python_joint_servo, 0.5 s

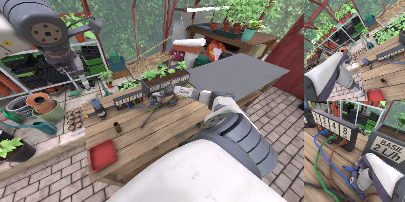R joints 24 61 -43 71 108 -36 -20, 547 -424 794, -3 42 -91, 100 8 0, 0, tips 18 38 104, 19 57 105, 6 43 69, -10 40 61, -21 40 55. L joints 111 12 -83 97 -105 96 -97, 518 -51 1229, 0 0 -100, -100 0 0, 96, tips 15 12 123, 21 -106 124, 4 -106 125, -13 -107 122, -28 -104 102. Torso joints 741. Base. Camera 111 -50 1452, 52 -43 -74, -63 -77 0
right.servo_j([0.427, 1.073, -0.749, 1.243, 1.878, -0.629, -0.344])
right.gripper.move(0.000)
right.move_thumb(0.018, 0.038, 0.104)
right.move_index(0.019, 0.057, 0.105)
right.move_middle(0.006, 0.043, 0.069)
right.move_ring(-0.010, 0.040, 0.061)
right.move_little(-0.021, 0.040, 0.055)
left.servo_j([1.945, 0.213, -1.443, 1.688, -1.828, 1.668, -1.697])
left.gripper.move(0.096)
left.move_thumb(0.015, 0.012, 0.123)
left.move_index(0.021, -0.106, 0.124)
left.move_middle(0.004, -0.106, 0.125)
left.move_ring(-0.013, -0.107, 0.122)
left.move_little(-0.028, -0.104, 0.102)
torso.move(0.741)
base.move(0.000, 0.000, 0.000)

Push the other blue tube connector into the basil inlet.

right.servo_j([0.426, 1.071, -0.749, 1.240, 1.879, -0.629, -0.347])
right.move_thumb(0.018, 0.047, 0.101)
right.move_index(0.020, 0.050, 0.103)
right.move_middle(0.006, 0.044, 0.064)
right.move_ring(-0.010, 0.041, 0.057)
right.move_little(-0.021, 0.041, 0.051)
left.servo_j([1.945, 0.212, -1.443, 1.687, -1.828, 1.668, -1.697])
